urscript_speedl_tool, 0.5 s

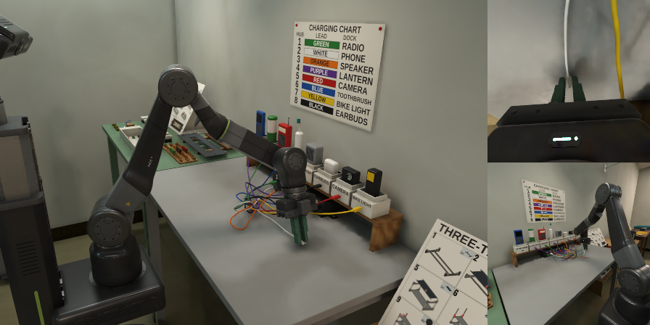R 170 587 945, 16 95 -26, 85 0 53, 13. Base. Camera 610, 0 36 93, 100 -1 0

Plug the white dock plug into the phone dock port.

speedl(in_tool([-0.098, -0.062, 0.028, 0.11, -0.06, 0.34]), a=5)
rq_move(255)
set_base([0.000, 0.000, 0.000])
